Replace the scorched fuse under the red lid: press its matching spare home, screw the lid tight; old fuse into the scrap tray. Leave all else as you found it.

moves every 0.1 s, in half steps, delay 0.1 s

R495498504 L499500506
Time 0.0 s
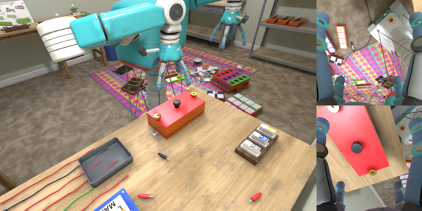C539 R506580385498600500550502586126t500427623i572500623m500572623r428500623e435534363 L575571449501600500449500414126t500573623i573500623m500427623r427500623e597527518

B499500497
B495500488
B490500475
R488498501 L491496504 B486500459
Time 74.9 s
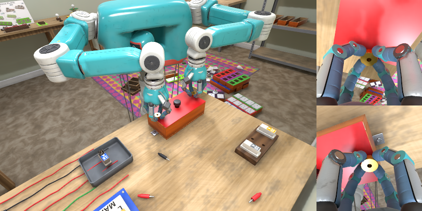C539 R495604364500600500419500559017t500486622i515500622m500516622r485500622e422554372 L530603394500600500400500493017t500515621i515500621m500484621r485500621e594551428

R498502501500620500500 L501504502500614500500
R498502501501620502500 L501504502500616500500
R498502501501620502500 L503502500502616499500
R498502501501618502500 L502502499502614499500
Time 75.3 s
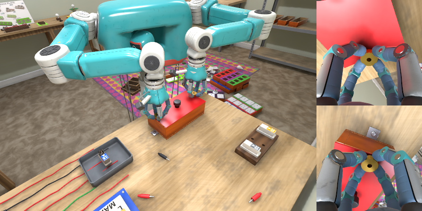C539 R495604364500600500494500600017t500486622i515500622m500516622r485500622e422555372 L530603394500600500428500570017t500515621i515500621m500484621r485500621e594550428

R500502503500618500500e500518503 L502504499500614500500
R500502503501620502500 L502504499501614502500
R500502503501618502500 L502504499501614502500
R500502503501612502500 L500502500500616500500
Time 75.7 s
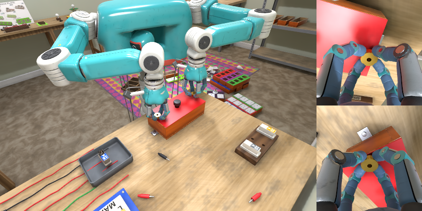C539 R495604364500600500573500569017t500486622i515500622m500516622r485500622e422558372 L530603394500600500503500600017t500515621i515500621m500484621r485500621e594550428

R500502503500594500500 L500502500500612500500
R498502501500558500500 L500504500500606500500
L500504500500590500500
L500502500500556500500
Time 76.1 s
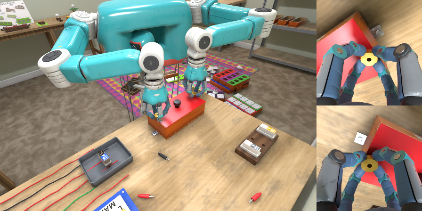C539 R494604364500600500595500530017t500486622i515500622m500516622r485500622e422559372 L531603394500600499571500570017t500515621i515500621m500484621r485500621e594549428

hold
hold
hold
R500502500501498502500t500517490i474500484m500475484r525500484 L500504500502498499500t500484490i477500486m500524484r524500485
R500502500501494502500t500499500i499500500m500499500r501500500 L500504500502496499500t500501500i499500500m500501500r501500500
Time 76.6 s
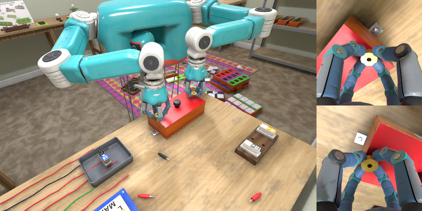C539 R494604364500600500595500530017t500486622i515500622m500516622r485500622e422559372 L531603394500600500577500564017t500515621i515500621m500484621r485500621e594549428

R500502500500490500500t500499500i501500500m500501500r499500500 L500504500500490500500t500501500i501500500m500499500r499500500
R498504501500480500500t500498500i502500500m500502500r498500500 L500504500500480500500t500502500i502500500m500498500r498500500
R498502501500448500500t500497500i502500500m500503500r497500500 L500504500500450500500t500503500i503500500m500497500r497500500
R500500503500416500500t500494500i506500500m500505500r494500500 L500500500500416500500t500505500i505500500m500495500r495500500
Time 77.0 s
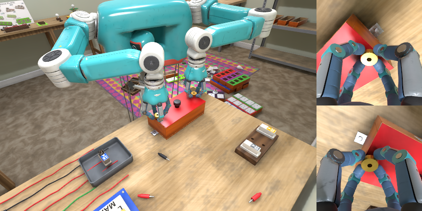C539 R494605364500600500591500542023t500483622i518500623m500519622r482500623e422558372 L531604394500600500569500573023t500518622i518500622m500482622r482500622e594549428

R500498503499396498500t500494500i507500499m500506500r493500500 L500498503500394500500t500506501i506500501m500494501r494500501
R500496503499384498500t500496501i507500500m500504501 L500496503500384500500
R500496500499380498500 L500496503500380500500r497500501
R500496500500380500500i501500501 L500496500499380498500t500501501e499496498
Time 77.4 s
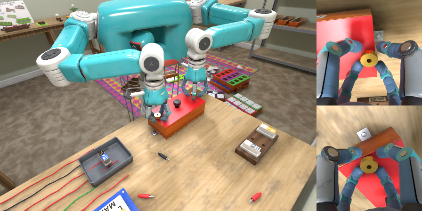C539 R495605364500600500534500594034t500477623i525500623m500524623r476500623e422556372 L531604394500600500497500600034t500524622i524500623m500477623r477500623e594550428

R498496501500380500500r500500501 L498498501499380498500r499500500
R500496503499380498500i499500500r501500500 L498496501500380500500m500499500r499500500
R501496502499380498500i499500500r501500500 L500496503500378500500
R501496502499382498500 L501498502500380500500
